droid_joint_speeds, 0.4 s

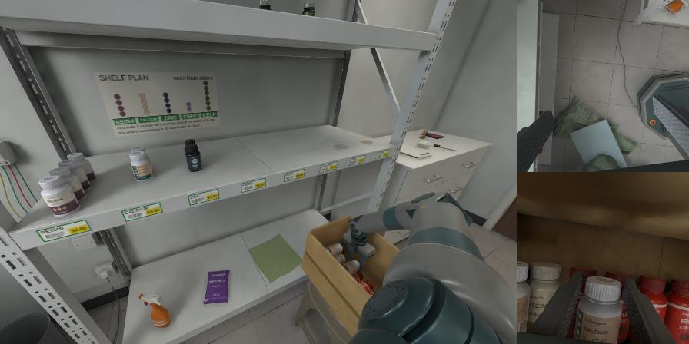R joints 24 81 -75 65 96 -43 -92, 281 -816 277, -10 -11 -99, -96 26 7, 53. L joints -19 146 19 48 138 -115 -11, 503 549 1105, 0 0 -100, 0 -100 0, 128. Torso joints 603. Base. Head -40 28. Camera 123 -60 1107, 68 -57 -46, -64 -77 0

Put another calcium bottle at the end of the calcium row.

[0.00, 0.00, 0.00, -0.01, 0.01, -0.01, -0.01, 0.90, 0.00, 0.00, 0.00, 0.00, 0.00, 0.00, 0.00, 0.00, 0.000, 0.000, 0.000, 0.000, 0.00, 0.00]
